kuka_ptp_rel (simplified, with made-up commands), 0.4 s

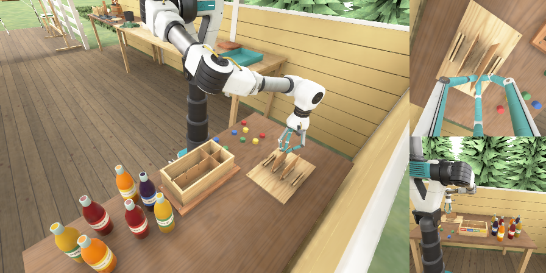R joints 71 2 -99 78 73 -77 -108, 549 132 105, 0 0 -100, -99 -13 0, 0, tips 0 -6 199, 4 4 199, -3 4 198. Torso joints 487. Base. Camera 839 -537 721, -62 44 -66, 57 82 2

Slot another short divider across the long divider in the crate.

PTP_REL {A1 3.73, A2 9.26, A3 2.04, A4 14.20, A5 2.05, A6 -3.71, A7 10.98}
GRIP(43.1)
SET_middle({middle_x -0.7, middle_y -1.2, middle_z 0.1})
SET_torso({t1 -0.9})
